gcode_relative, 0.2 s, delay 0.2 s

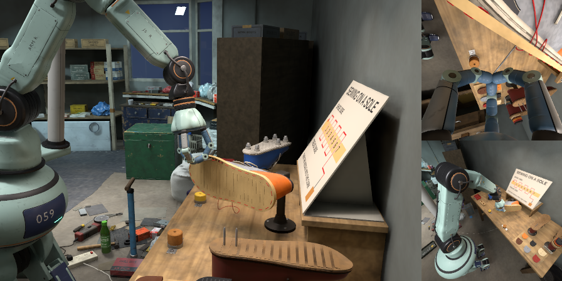R 453 158 204, 24 -11 -96, 88 -38 27, 0, tips 0 -7 133, 6 5 133, -7 4 133. Base. Camera 875 -725 505, -38 89 -23, 92 39 0

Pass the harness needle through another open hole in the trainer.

G91 G1 X5.3 Y11.1 Z0.6
M100 (index) 0.2 0.8 0.0
